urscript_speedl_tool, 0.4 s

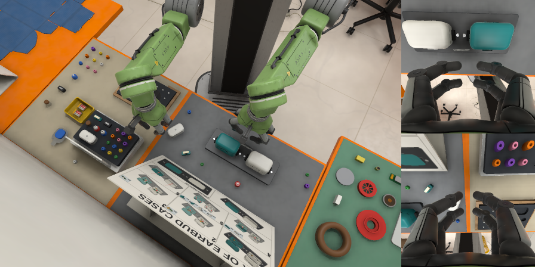R -143 763 315, 0 100 0, -85 0 52, 17, tips 19 -17 146, 18 17 146, -18 16 146, -18 -17 147. L 154 779 297, 1 100 1, -85 0 53, 24, tips 19 21 131, 18 -19 130, -18 -18 130, -18 18 130. Base. Camera 853, 0 94 35, 100 0 0

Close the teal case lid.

speedl(in_tool([0.000, -0.001, 0.000, 0.00, 0.00, 0.00]), a=5) # right
rq_move(219) # right
set_thumb([0.000, 0.000, 0.000]) # right
set_index([0.000, 0.000, 0.000]) # right
set_middle([0.000, 0.000, 0.000]) # right
set_ring([0.000, 0.000, 0.000]) # right
speedl(in_tool([-0.009, -0.122, -0.076, 0.00, 0.00, 0.00]), a=5) # left
rq_move(173) # left
set_thumb([0.000, 0.000, 0.000]) # left
set_index([0.000, 0.000, 0.000]) # left
set_middle([0.000, 0.000, 0.000]) # left
set_ring([0.000, 0.000, 0.000]) # left
set_base([0.000, 0.000, 0.000])
